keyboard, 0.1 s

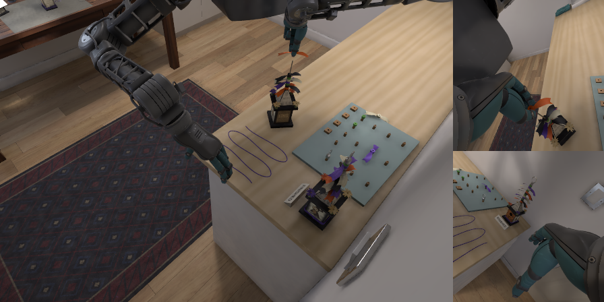R -42 595 428, 0 100 -1, 90 0 -43, 96, tips 15 -12 123, 21 106 124, 4 106 125, -13 107 122. L 218 505 805, 2 100 -3, -15 -3 -99, 8, tips 15 -33 124, 24 -55 126, 6 -56 126, -10 -41 62. Base. Camera 1612, 1 79 62, 100 -1 0

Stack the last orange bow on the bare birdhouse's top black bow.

L> a2 f2 w2 e2 x8
